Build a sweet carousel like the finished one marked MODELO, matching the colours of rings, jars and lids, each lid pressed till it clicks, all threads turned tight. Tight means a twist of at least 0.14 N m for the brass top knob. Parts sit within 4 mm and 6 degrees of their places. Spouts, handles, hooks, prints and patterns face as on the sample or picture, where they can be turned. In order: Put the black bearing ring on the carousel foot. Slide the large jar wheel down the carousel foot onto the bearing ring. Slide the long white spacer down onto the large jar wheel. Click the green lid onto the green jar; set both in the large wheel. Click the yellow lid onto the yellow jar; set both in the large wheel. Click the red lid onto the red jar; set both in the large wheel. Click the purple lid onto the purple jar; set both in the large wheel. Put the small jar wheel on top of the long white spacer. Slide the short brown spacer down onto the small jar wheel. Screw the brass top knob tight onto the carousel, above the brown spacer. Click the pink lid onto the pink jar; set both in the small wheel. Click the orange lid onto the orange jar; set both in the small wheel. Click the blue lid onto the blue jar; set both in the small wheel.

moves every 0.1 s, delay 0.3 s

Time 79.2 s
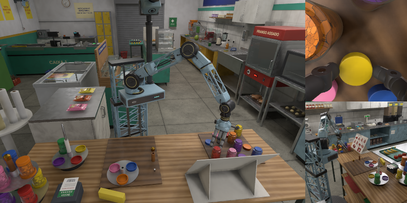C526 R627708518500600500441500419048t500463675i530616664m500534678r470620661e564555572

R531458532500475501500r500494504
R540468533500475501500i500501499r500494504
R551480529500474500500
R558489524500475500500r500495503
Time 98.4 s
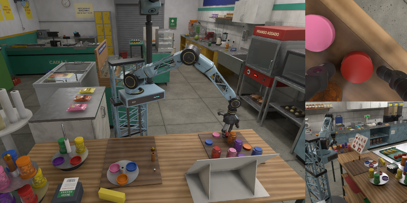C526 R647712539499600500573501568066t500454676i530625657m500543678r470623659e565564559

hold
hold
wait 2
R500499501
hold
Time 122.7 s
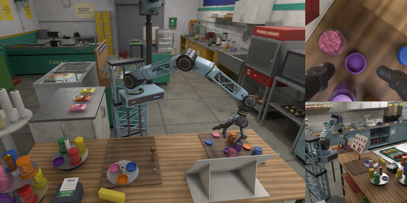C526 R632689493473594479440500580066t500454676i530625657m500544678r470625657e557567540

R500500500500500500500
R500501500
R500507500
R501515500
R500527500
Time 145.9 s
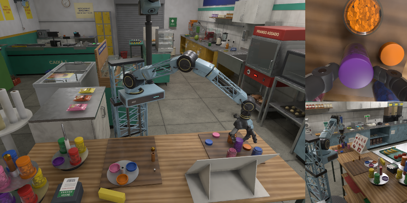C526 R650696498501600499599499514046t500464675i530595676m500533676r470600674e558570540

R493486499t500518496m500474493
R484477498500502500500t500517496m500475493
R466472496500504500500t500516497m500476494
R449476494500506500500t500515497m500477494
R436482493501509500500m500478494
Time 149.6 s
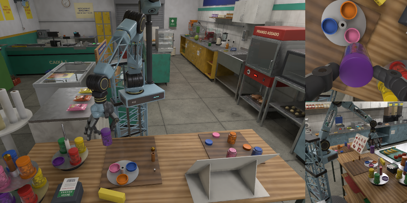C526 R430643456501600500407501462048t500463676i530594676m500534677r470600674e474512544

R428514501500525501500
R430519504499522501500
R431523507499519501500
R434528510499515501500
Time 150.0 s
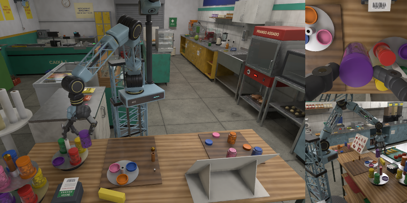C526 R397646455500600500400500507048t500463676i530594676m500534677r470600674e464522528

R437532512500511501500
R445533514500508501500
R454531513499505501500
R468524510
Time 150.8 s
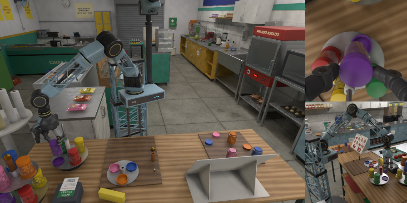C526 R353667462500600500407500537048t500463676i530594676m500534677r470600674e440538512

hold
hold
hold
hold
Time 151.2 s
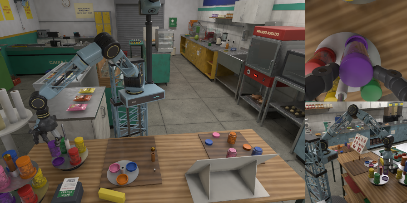C526 R351669463500600500407500537048t500463676i530594676m500534677r470600674e438540512

R501498501
hold
hold
hold
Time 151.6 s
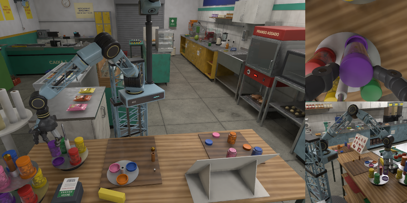C526 R351669463500600500407500537048t500463676i530594676m500534677r470600674e438540512

hold
hold
R500508500
R499519500
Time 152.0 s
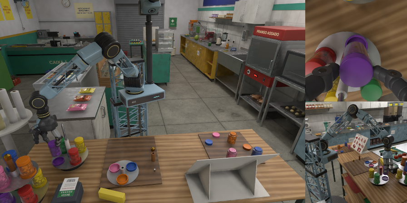C526 R351669463500600500407500537048t500463676i530594676m500534677r470600674e438539512

R499528500
R499529501
R500523501
R501516500
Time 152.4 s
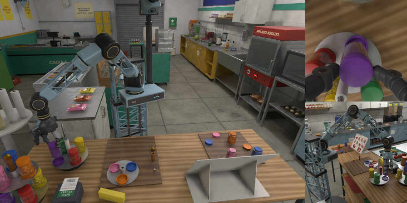C526 R351673463500600500407500537048t500463676i530594676m500534677r470600674e436543510

R500511500
R501510500
R502506499500497500500
R503502497500494501500
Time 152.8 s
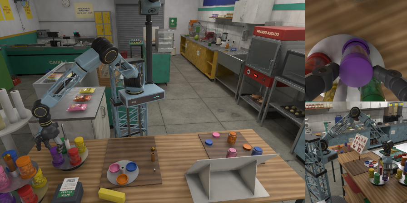C526 R351682463500600500407500537048t500463676i530594676m500534677r470600674e434546508

R503500498500494500500
hold
hold
hold
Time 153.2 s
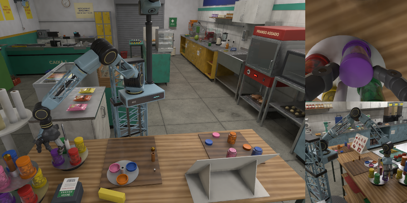C526 R351685463499600500405499532048t500463676i530594676m500534677r470600674e434547507

hold
Rt500507499m500489498
R500500500t500499500m500499500
R500499500m500501500
R500498500
R500491500t500499500m500501500
R502484500t500499500i500502499r500502499
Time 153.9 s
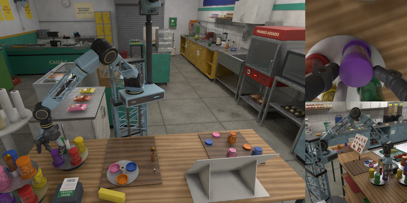C526 R352684463500600500405500531051t500462676i530594676m500536678r470600674e434547507

R511479497t500495500i500504498m500504500r500503498
R524480493t500492500i500517491m500507500r500513492
R541483487500497500500t500493500i500520489r500517488
R554487484500492500500i500517490r500518487e538484506
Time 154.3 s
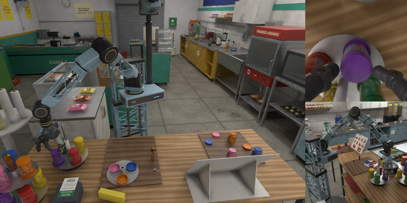C526 R353679462500600500405500531053t500460676i530596675m500537678r470602674e436544509

R565493484500486500500t500498500i500515489
R569500485500481500500i500511492r500508494
R570508488500479500500r500504496
R569514492501478500500i500504497
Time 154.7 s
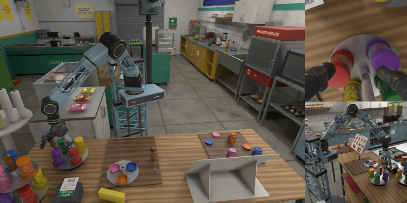C526 R373674456500600499402500521066t500454676i530616664m500543678r470620661e449537512

R569519495501478500500i500501499r500502498
R569522496500480499500r500503497
R567524498500486499500r500503497
R567524498500492499500i500502498r500505496
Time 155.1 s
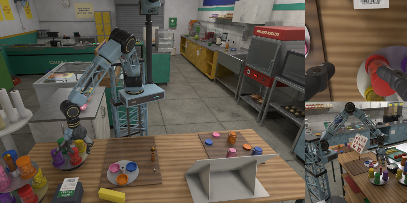C526 R397678453499600500400499495066t500454676i530624657m500543678r470620661e459534514

R568523498500497500500
R568521498i500504496r500505496
R562518499r500504496
R554515498r500502498
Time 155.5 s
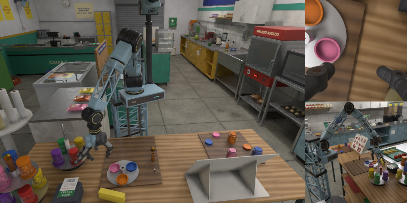C526 R428689451500600500403499477066t500454676i530622660m500544678r470622660e473534515

R540510499
R526507500i500504496
R512503500
hold
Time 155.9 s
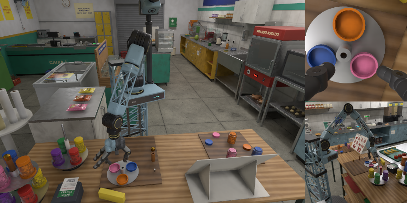C526 R450695450499600500403499477066t500454676i530622659m500543678r470625657e486536515

hold
hold
hold
R500509501t500502500i500503497m500499500
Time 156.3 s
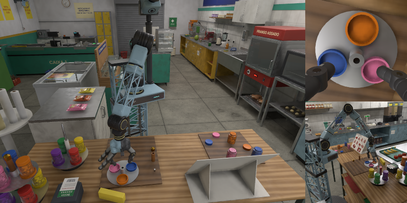C526 R454696450499600500403499477066t500454676i530622659m500544678r470625657e487536515

R500518501t500505500m500495500
R500526501
R500527500t500505500i500503497
R499521501t500505500m500496500
R500512499t500505500m500496500
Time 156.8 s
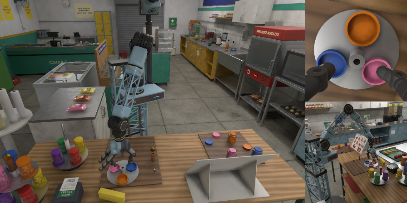C526 R454700450500600500403500477062t500456676i530621660m500541678r470625657e486540511

Rt500505500m500496500
R500501500t500502500r500499501
Rt500507499i500501499m500491499r500495504
Rt500501500i500504496m500499501r500499500
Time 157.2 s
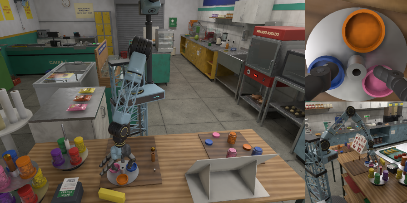C526 R454708450500600500403500477052t500461676i530621661m500537678r470625657e485543508

Rt500505499i500503497m500495499r500499501
R500495500t500502500i500505495m500500501r500503497
R500487500t500505500m500496500
R497474501m500496501r500501499
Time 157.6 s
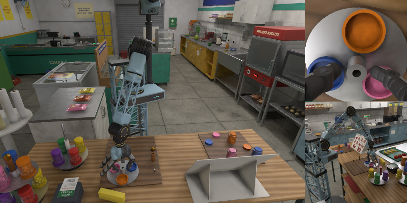C526 R453708450500600500403500477043t500465676i530620662m500531677r470622659e485543508

R491461504500498500500t500504500m500495500
R481450507500494500500t500504500m500495500
R468445511500487500500t500504500m500495500
R458446514501479500500t500504500m500495500
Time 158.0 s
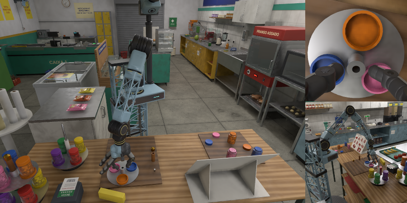C526 R453703450500600499403499477037t500469676i530619662m500529678r470624657e486540511

R452448516501472500500t500504500m500495500
R451450516501468500500t500504500m500495500e467472531
R451450516501467500500t500504500m500495500e469475532
R452449514501467500500t500504500m500495500
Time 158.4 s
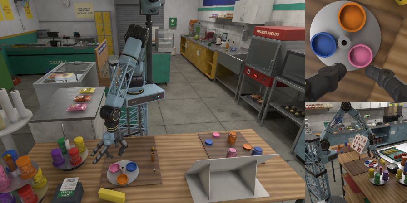C526 R442682454500600499408499461027t500473675i530619662m500524678r470625657e478526523

R452448513501466500500t500504500m500495500
R452447512501466500500t500504500m500495500
R454446510501466500500t500504500m500495500
R452449510500467500500t500504501m500495500
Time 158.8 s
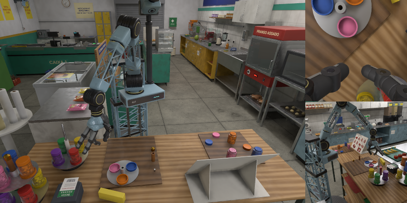C526 R420659462500600499439499421016t500478675i530619662m500517678r470625657e462513540

R447455511500467500500t500504501m500495500
R441467514501468500500t500504500m500495500
R436481517501470500500t500505500m500496500
R437494518500477500500t500506500m500497500
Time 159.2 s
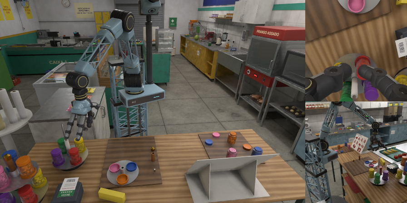C526 R401638467500600499482499402006t500482676i530619662m500512678r470625657e452508551

R443503518500485500500
R455507514500493501500t500503500
R469508509500497501500t500506498i500504496m500490496r500498502
R483506505t500503498i500501500m500494497r500494505
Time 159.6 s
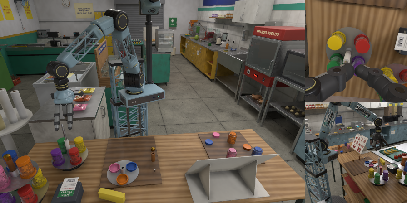C526 R375631474501600500520499402000t500487676i530619662m500508679r470625657e442510551

R493503503t500503498i500499501r500493506
R499500501r500492506
Ri500498501r500493505
Rr500493505
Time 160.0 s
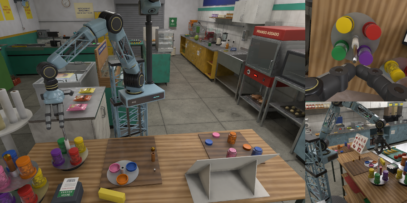C526 R364633477500600500524500403000t500488676i530619662m500507678r470623658e438511549

R501501500t500502499m500496498
R507504498t500496500i500502498m500503500r500501500
R515509496t500484500i500506496m500517500r500508494
R526517492t500484500i500508494m500526501r500512491
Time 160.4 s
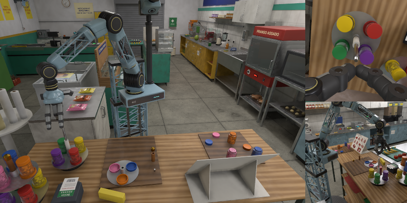C526 R364633477500600500524500403000t500488676i530616664m500507678r470613666e438511549

R536525489t500479500m500524500r500510492
R546532487500498500500
R552536485500496500500t500491500
R555538484500495500500m500502500
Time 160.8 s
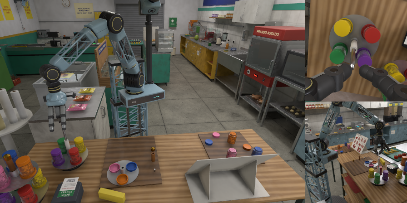C526 R371638475500600500524500403025t500475676i530623658m500524679r470621660e440512548

R556538484500494500500
R556538484500494500500
R556537484500494500500
R555538484500494500500
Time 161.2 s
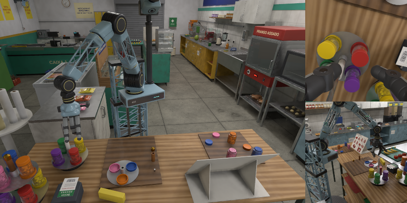C526 R389651470500600500528500404046t500464676i530624658m500534678r470625657e445513544

R555538484499493499500
R555538484499493499500
R555537484499494500500
R555538484500495500500
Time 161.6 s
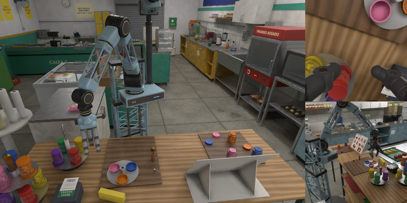C526 R414669462499600501537501407047t500464676i530624658m500534678r470625657e453518533

R555538485500495500500e525521473
R549534487e524520476
R542528489499498499500e521517480
R530520492e514513486
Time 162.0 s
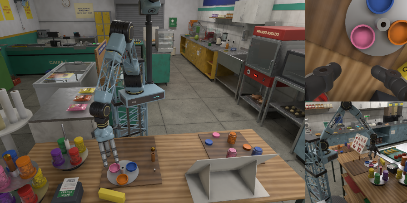C526 R436684455499600501545501411047t500464676i530624658m500534678r470625657e461526522

R519513495e509509491
R510507498e504505496
Re500501499
hold
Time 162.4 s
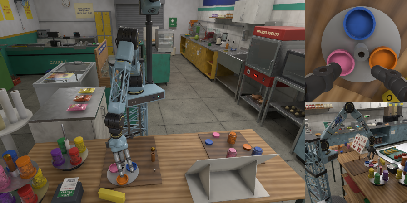C526 R452695451500600500547500412047t500464676i530624658m500534678r470625657e469532516

hold
hold
R500509500
R500518500
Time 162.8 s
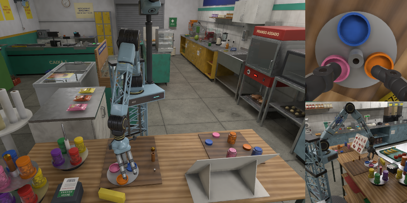C526 R454696451500600500547500412047t500464676i530624658m500534678r470625657e469532515

R500526500
R500527500
R500520501
R500512500
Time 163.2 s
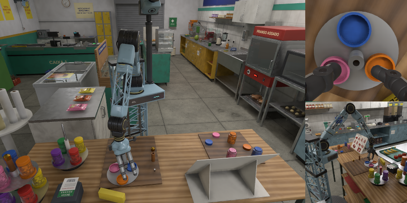C526 R454699451500600500547500412047t500464676i530624658m500534678r470625657e468534513

R500504500
hold
R500500500
hold
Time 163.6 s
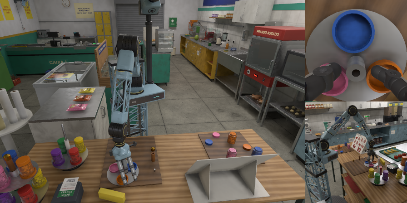C526 R454708451500600500547500412047t500464676i530624658m500534678r470625657e468540508

hold
R499501500t500504500m500496500
R499501499t500505500m500495500
Rt500505500m500495500
Rt500505500m500495500
Rt500505500m500495500
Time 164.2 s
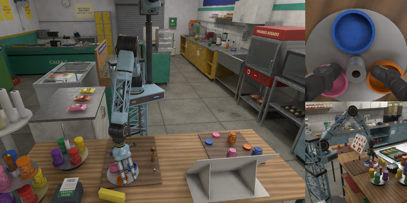C526 R453708451500600500547500412044t500465676i530624658m500533678r470625657e467540508

Rt500505500m500495500
Rt500505500m500495500
Rt500505500m500495500
Rt500501500m500495500
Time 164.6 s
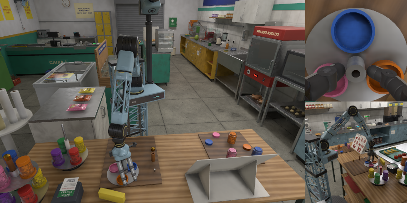C526 R453708450500600500547500412031t500472676i530624658m500526678r470625657e467540508

Rt500504499m500494498
Rt500512496i500498502m500482493r500496503
Rt500520492i500494505m500472487r500492506
R500498501t500521491i500490508m500469486r500492507
R501495501t500522491i500491507m500469486r500492506
R501488501t500521492i500492506r500492506
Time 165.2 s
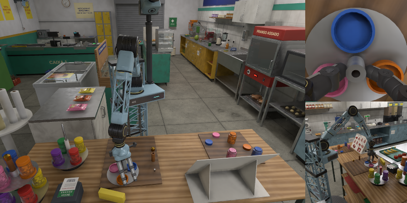C526 R453708450500600500547500412024t500475676i530623659m500522678r470623659e467540508

R499479501i500492505r500492506
R494465502i500492505r500492505
R486452504500498500500i500492505r500492505
R474444507500492500500i500492505
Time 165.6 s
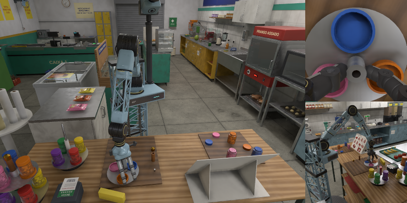C526 R453706450500600500547500412023t500476675i530613667m500522678r470613667e468539509

R464441510500485500500i500493504r500493504
R457442512501477500500
R454444513501470500500
R452446514501467500500i500498501r500496502
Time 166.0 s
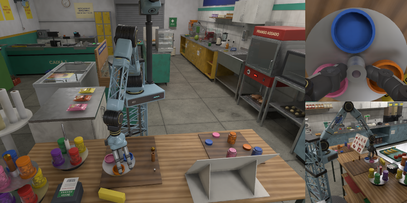C526 R446687453500600499553499415023t500476675i530603673m500522678r470605672e465528520

R450447514500466500500
R450448514500466500500
R450449514500466500500
R448450514501467501500
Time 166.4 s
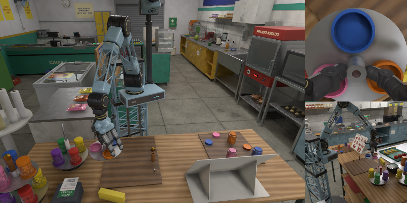C526 R426662459500600500586500449023t500476675i530599675m500522678r470599675e450514540

R447451514501467501500
R445453514500467500500
R443458516500467500500i500499500r500498500
R439470518500469500500
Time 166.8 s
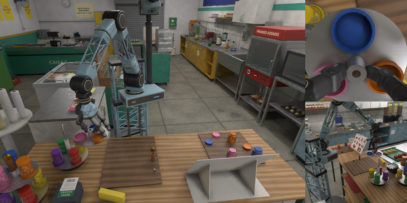C526 R405642465500600500600500494023t500476675i530599675m500522678r470598675e442508553

R438483518501472500500
R442498517501479500500i500497501r500498501
R449507515500486501500
R463510512
